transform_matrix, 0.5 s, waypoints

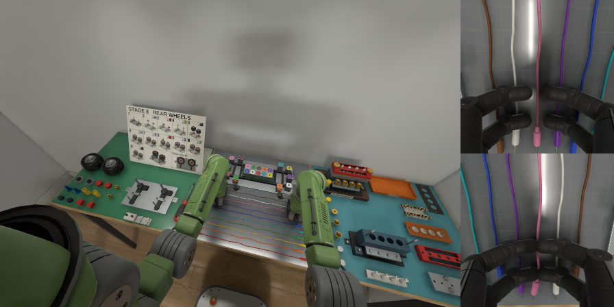R 493 -184 858, 0 0 -100, 100 -2 0, 0, tips 18 -6 132, 18 6 131, -18 6 131, -18 -6 131. L 502 149 849, 0 0 -100, -100 3 0, 11, tips 18 14 130, 18 -14 130, -18 -14 130, -18 15 130. Base. Camera 110 16 1631, 65 14 -75, 21 -98 0
right matrix: 0.016 1.000 -0.003 0.493 1.000 -0.016 0.002 -0.184 0.002 -0.003 -1.000 0.858; gripper: 0.000; thumb: 0.018 -0.006 0.132; index: 0.018 0.006 0.131; middle: -0.018 0.006 0.131; ring: -0.018 -0.006 0.131
left matrix: -0.028 -1.000 -0.001 0.502 -1.000 0.028 0.001 0.149 -0.001 0.001 -1.000 0.849; gripper: 0.011; thumb: 0.018 0.014 0.130; index: 0.018 -0.014 0.130; middle: -0.018 -0.014 0.130; ring: -0.018 0.015 0.130
base: 0.000 0.000 0.000

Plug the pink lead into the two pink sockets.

right matrix: 0.017 1.000 -0.005 0.494 1.000 -0.017 0.000 -0.188 0.000 -0.005 -1.000 0.862; thumb: 0.018 0.000 0.127; index: 0.018 -0.003 0.126; middle: -0.018 -0.003 0.126; ring: -0.018 0.003 0.126
left matrix: -0.037 -0.999 0.003 0.502 -0.999 0.037 -0.002 0.150 0.002 -0.003 -1.000 0.848; gripper: 0.012; index: 0.018 -0.013 0.130; middle: -0.018 -0.016 0.132; ring: -0.018 0.014 0.130
